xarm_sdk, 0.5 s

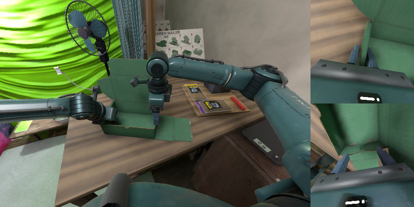R 435 -112 84, 1 0 -100, 95 -32 1, 80. L 523 85 31, 55 -18 -81, -37 -93 -4, 21. Base. Head -14 41. Camera 110 -21 436, 73 -19 -66, -25 -97 0
right.set_servo_cartesian([435.4, -111.5, 84.1, 179.7, -0.2, 71.1])
right.set_gripper_position(621)
left.set_servo_cartesian([522.6, 85.2, 31.2, -176.9, -35.4, -23.4])
left.set_gripper_position(163)
base.move(0.0, 0.0, 0.0)
head.move(-14.4, 41.4)

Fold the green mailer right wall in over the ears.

right.set_servo_cartesian([425.2, -124.3, 101.2, 179.7, -0.2, 61.4])
right.set_gripper_position(312)
left.set_servo_cartesian([522.4, 84.7, 27.5, -179.6, -35.7, -22.3])
left.set_gripper_position(0)
base.move(0.0, 0.1, 0.0)
